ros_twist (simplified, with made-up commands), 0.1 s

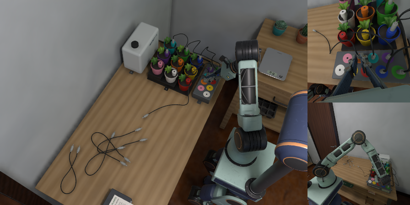R 333 -407 87, 62 17 -77, 24 -97 -1, 12. Base. Camera 179 608 1511, 22 -44 -87, -89 -46 0

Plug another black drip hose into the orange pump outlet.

twist: {linear: {x: 0.000, y: 0.001, z: -0.049}, angular: {x: 0.02, y: 0.15, z: 0.00}}
gripper: {position: 0.000}
cmd_vel: {linear: {x: 0.000, y: 0.000}, angular: {z: 0.00}}
